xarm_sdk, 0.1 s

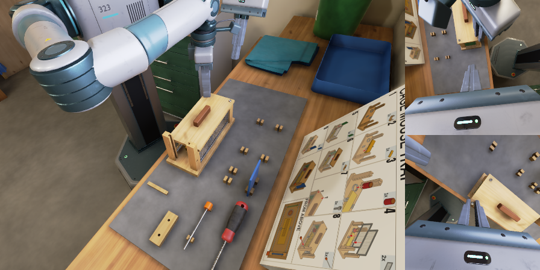R 443 83 922, 0 0 -100, 75 -66 0, 14. L 438 215 995, 12 -32 -94, -93 -36 0, 0. Base. Camera 904 -269 1362, -55 38 -75, 63 78 -7
right.set_servo_cartesian([443.4, 83.4, 921.6, -179.9, 0.1, 48.9])
right.set_gripper_position(93)
left.set_servo_cartesian([437.5, 214.6, 995.0, -179.8, -19.9, -69.0])
left.set_gripper_position(0)
base.move(0.0, 0.0, 0.0)

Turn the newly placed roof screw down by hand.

right.set_servo_cartesian([444.2, 83.4, 921.7, -179.9, 0.2, 44.4])
right.set_gripper_position(0)
left.set_servo_cartesian([437.5, 214.8, 995.0, -179.9, -19.9, -69.0])
